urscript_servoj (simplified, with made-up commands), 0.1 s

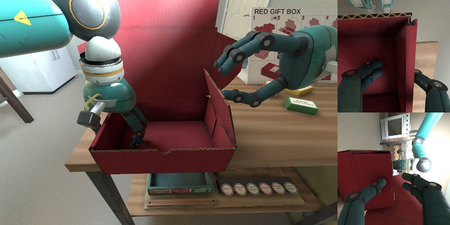R joints 36 69 -43 109 143 -44 -85, 394 -117 163, 5 96 -29, 1 29 96, 34, tips 0 -26 145, 12 25 147, -12 26 147. L joints 62 35 -60 101 -118 98 152, 413 90 22, 2 6 -100, 16 99 6, 50, tips 0 34 145, 12 -33 147, -12 -33 147. Torso joints 484. Base. Head -4 37. Camera 194 -6 255, 80 -6 -60, -7 -100 0
right: servoj([0.6308, 1.2081, -0.7511, 1.9031, 2.5043, -0.7642, -1.4788])
right: rq_move(186)
right: set_thumb([0.000, -0.026, 0.145])
right: set_index([0.012, 0.025, 0.147])
right: set_middle([-0.012, 0.026, 0.147])
left: servoj([1.0751, 0.6079, -1.0386, 1.7644, -2.0677, 1.7106, 2.6551])
left: rq_move(154)
left: set_thumb([0.000, 0.034, 0.145])
left: set_index([0.012, -0.033, 0.147])
left: set_middle([-0.012, -0.033, 0.147])
set_torso([0.484])
set_base([0.000, 0.000, 0.0000])
set_head([-0.0703, 0.6465])

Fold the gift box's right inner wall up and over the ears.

right: servoj([0.6476, 1.1662, -0.7762, 1.8980, 2.4697, -0.7354, -1.4632])
right: rq_move(185)
right: set_thumb([0.000, -0.025, 0.145])
right: set_index([0.012, 0.026, 0.147])
left: servoj([1.0725, 0.5997, -1.0538, 1.7545, -2.0825, 1.7102, 2.6617])
left: rq_move(142)
left: set_index([0.012, -0.044, 0.148])
left: set_middle([-0.012, -0.035, 0.148])
set_base([0.000, 0.000, 0.0001])
